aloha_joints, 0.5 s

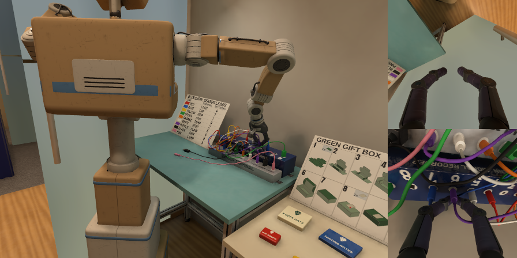R joints 74 98 -122 108 -17 -31 38, 261 -622 957, 40 -32 -86, 68 74 4, 0, tips 0 -5 147, 0 8 148. L joints 120 17 -115 135 -72 -5 129, 342 199 1130, 33 10 -94, -27 96 1, 20, tips 0 18 146, 0 -18 147. Torso joints 667. Base. Camera -833 -297 1352, 96 2 -29, 3 -100 3
[2.099, 0.303, -2.004, 2.362, -1.263, -0.090, 2.258, 0.16, 0.000, 0.018, 0.146, 0.000, -0.018, 0.147, 1.294, 1.711, -2.138, 1.892, -0.290, -0.542, 0.667, 0.00, 0.000, -0.005, 0.147, 0.000, 0.008, 0.148, 0.667, 0.000, 0.000, 0.000]

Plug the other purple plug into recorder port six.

[2.099, 0.303, -2.004, 2.361, -1.263, -0.090, 2.258, 0.16, 0.000, 0.019, 0.146, 0.000, -0.019, 0.146, 1.294, 1.710, -2.138, 1.890, -0.290, -0.541, 0.667, 0.11, 0.000, -0.015, 0.146, 0.000, 0.015, 0.147, 0.667, 0.000, 0.000, -0.001]
